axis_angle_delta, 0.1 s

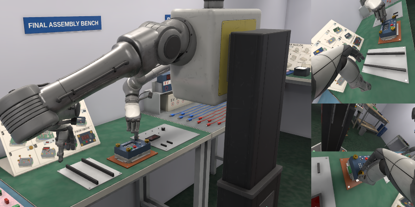R 454 -41 874, 0 0 -100, -69 72 0, 5, tips 16 36 134, 17 66 135, 7 48 68, -11 46 60. L 462 314 914, 0 0 -100, -64 77 0, 84, tips 11 -1 133, 26 -101 135, 7 -101 135, -11 -43 71. Base. Camera -497 898 1418, 64 -72 -28, -75 -66 0

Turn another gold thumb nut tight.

right position: -0.1 0.0 0.0; rotation: -0.02 0.03 1.00 1.8; gripper: 0.0; thumb: 0.0 0.8 -0.2; index: 0.1 -0.7 -0.2; middle: 0.0 0.0 0.0; ring: 0.0 0.0 0.0
left position: 0.0 0.0 0.0; gripper: 8.4; thumb: 0.0 0.0 0.0; index: 0.0 0.0 0.0; middle: 0.0 0.0 0.0; ring: 0.0 0.0 0.0
base: 0.0 0.0 0.0
